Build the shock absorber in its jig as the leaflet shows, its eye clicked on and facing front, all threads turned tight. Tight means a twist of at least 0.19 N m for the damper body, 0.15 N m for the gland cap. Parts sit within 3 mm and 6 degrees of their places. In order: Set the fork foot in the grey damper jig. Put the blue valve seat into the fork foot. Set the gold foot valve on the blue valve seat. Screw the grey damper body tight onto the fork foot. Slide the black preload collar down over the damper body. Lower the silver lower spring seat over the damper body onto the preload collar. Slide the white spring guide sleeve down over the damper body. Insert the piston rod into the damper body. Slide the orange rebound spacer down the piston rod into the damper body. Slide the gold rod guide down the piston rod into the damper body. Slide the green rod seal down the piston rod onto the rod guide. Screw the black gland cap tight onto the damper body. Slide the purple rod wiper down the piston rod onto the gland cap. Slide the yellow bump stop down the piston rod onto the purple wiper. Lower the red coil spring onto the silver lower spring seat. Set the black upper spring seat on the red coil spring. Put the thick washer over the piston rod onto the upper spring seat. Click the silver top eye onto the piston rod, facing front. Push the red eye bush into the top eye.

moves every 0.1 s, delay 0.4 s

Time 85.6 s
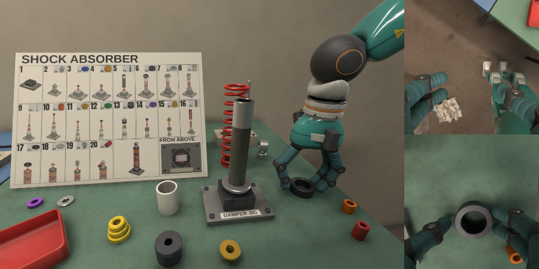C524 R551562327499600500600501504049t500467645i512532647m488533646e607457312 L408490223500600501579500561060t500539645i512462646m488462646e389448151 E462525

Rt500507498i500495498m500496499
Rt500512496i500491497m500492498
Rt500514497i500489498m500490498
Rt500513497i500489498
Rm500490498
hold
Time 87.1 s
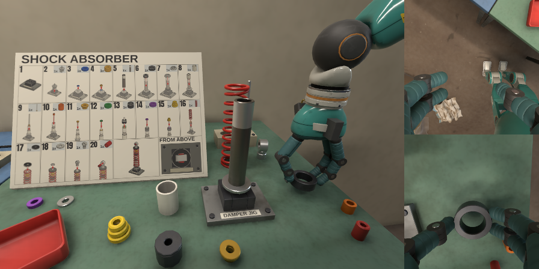C524 R550558327499600500600501504041t500471645i512529647m488529646e609454310 L408490223500600501579500561060t500539645i512462646m488462646e389448151 E462525

R483448491499487500500
R480450490500488500500
R473456485500488500500
R467465481499488500500
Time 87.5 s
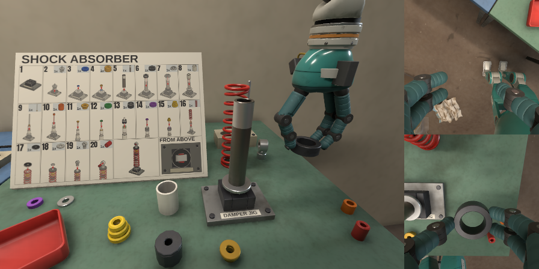C524 R544533323500600501598500521041t500471645i512529647m488529646e611447305 L408490223500600501579500561060t500539645i512462646m488462646e389448151 E462525

R463478479499489499500e468501526
R462490479500490499500e462501528
R473501485500493500500e472503519
R487509492e487503509
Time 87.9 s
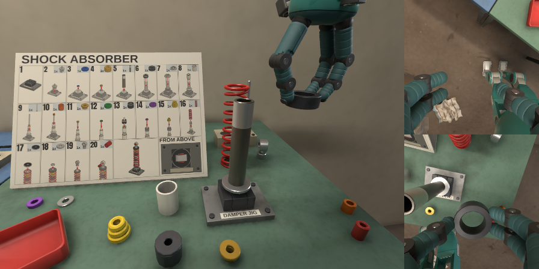C524 R535512318500600501592500540040t500471645i512529647m488529646e608445307 L408490223500600501579500561060t500539645i512462646m488462646e389448152 E462525

R497506497
R500502499
hold
hold
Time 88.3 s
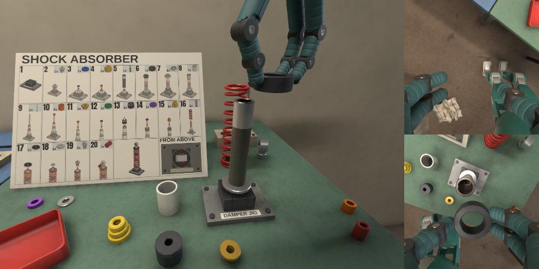C524 R521506309501600500585499553040t500471645i512529647m488529646e595446318 L408491223500600500579500561060t500539645i512462646m488462646e389448152 E462525

R498501504
R495501508501500500500
R492502513
R490504517501499500500
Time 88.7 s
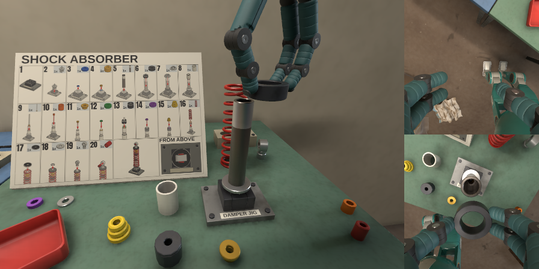C524 R520508309500600500585500553040t500471645i512529647m488529646e593446318 L408490223500600501579500561060t500539645i512462646m488462646e389448151 E462525

R491504515501500500500
R493504510502500501500
R496505506
R499506502500500500500
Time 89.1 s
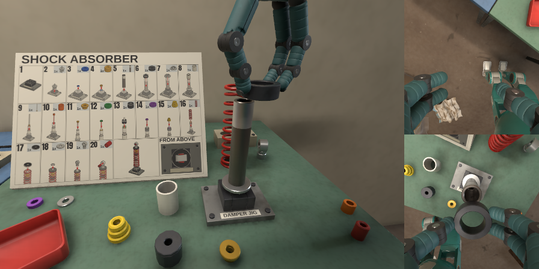C524 R518509311500600501585499553040t500471645i512529647m488529646e592447319 L408490223500600501579500561060t500539645i512462646m488462646e389448151 E462525

R500506500
R500505500
hold
hold
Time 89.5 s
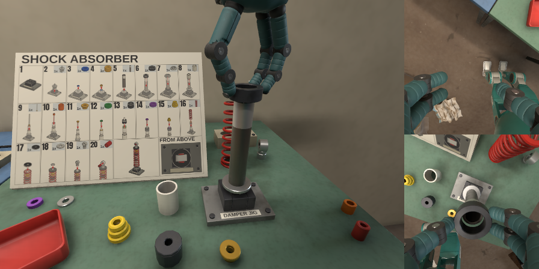C524 R515511317500600503585499553040t500471645i512529647m488529646e589449321 L408490223500600501579500561060t500539645i512462646m488462646e389448151 E462525

hold
R500503500t500510497i500491498m500492498
R500508500t500509498i500493499m500493499
R500515499t500508499m500494499
